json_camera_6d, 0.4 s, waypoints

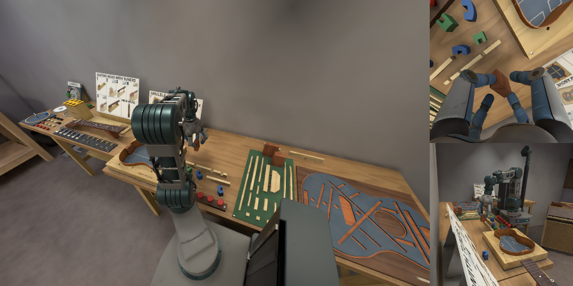R -107 -12 799, 6 64 76, 20 -76 62, 39, tips 0 -28 157, 36 0 158, 0 30 158, -36 0 158. Base. Head -69 43. Camera 694, 0 -73 -68
{"arm": {"position": [-0.107, -0.012, 0.799], "rotation": [-0.979, -0.117, 0.170, 0.199, -0.756, 0.624], "gripper": 0.039, "thumb": [0.000, -0.028, 0.157], "index": [0.036, 0.000, 0.158], "middle": [0.000, 0.030, 0.158], "ring": [-0.036, 0.000, 0.158]}, "base": [0.000, 0.000, 0.000], "head": [-1.210, 0.752]}

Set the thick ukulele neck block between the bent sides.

{"arm": {"position": [-0.252, 0.015, 0.776], "rotation": [-0.949, -0.188, 0.252, 0.306, -0.736, 0.605], "gripper": 0.024, "thumb": [0.000, -0.021, 0.155], "index": [0.036, 0.000, 0.157], "middle": [0.000, 0.019, 0.154], "ring": [-0.036, 0.000, 0.158]}, "base": [0.000, 0.000, 0.000], "head": [-1.209, 0.752]}
